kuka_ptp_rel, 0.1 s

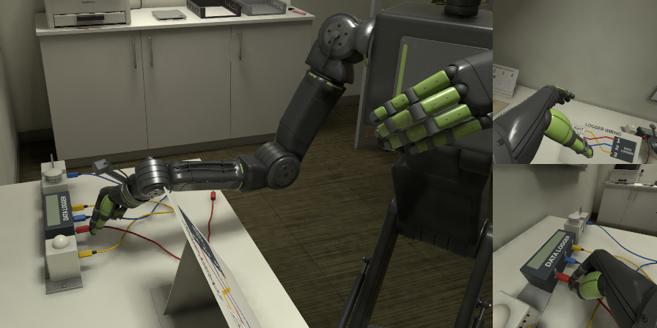R joints 20 15 25 77 -37 -76 108, 459 -596 42, 46 -29 -84, -55 -83 -1, 0, tips 14 41 124, 17 51 126, 7 44 63, -10 42 56, -22 41 51. L joints 64 22 -15 104 62 -89 56, 526 74 493, 4 -76 -64, -98 8 -17, 96, tips 15 12 123, 21 -106 124, 4 -106 125, -13 -107 122, -28 -104 102. Torso joints 445. Base. Camera 1120 250 719, -74 -50 -45, -56 83 2

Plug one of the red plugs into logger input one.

R: PTP_REL {A1 0.38, A2 0.10, A3 -0.01, A4 -0.59, A5 -0.03, A6 0.33, A7 0.24}
R: SET_ring({ring_x 0.4, ring_y 1.7, ring_z -0.7})
